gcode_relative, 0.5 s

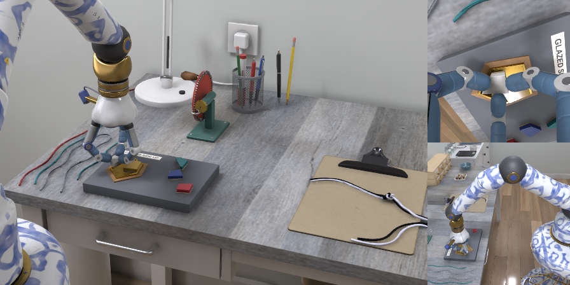R 586 28 798, 0 1 -100, 61 -80 -1, 18, tips 0 -19 133, 15 9 132, -14 7 132. Base. Camera -585 -537 1483, 86 26 -45, 30 -95 1

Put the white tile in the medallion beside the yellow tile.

G91 G1 X-1.6 Y-2.6 Z-4.5 A-0.4 B-0.3 C-0.1 S3.4
